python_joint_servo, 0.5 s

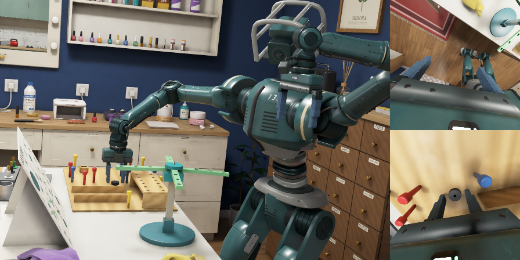R joints 84 72 -110 91 -92 65 -55, 428 -443 33, 0 0 -100, -97 26 0, 46. L joints 13 128 13 114 -45 96 -153, 297 349 418, 0 0 -100, 0 -100 0, 110. Torso joints 411. Base. Camera 1264 1336 603, -54 -82 -17, -84 54 10
right.servo_j([1.474, 1.249, -1.914, 1.582, -1.610, 1.131, -0.960])
right.gripper.move(0.046)
left.servo_j([0.225, 2.238, 0.220, 1.995, -0.779, 1.672, -2.676])
left.gripper.move(0.110)
torso.move(0.411)
base.move(0.000, 0.000, 0.000)

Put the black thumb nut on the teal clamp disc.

right.servo_j([1.454, 1.237, -1.918, 1.567, -1.613, 1.107, -0.962])
right.gripper.move(0.006)
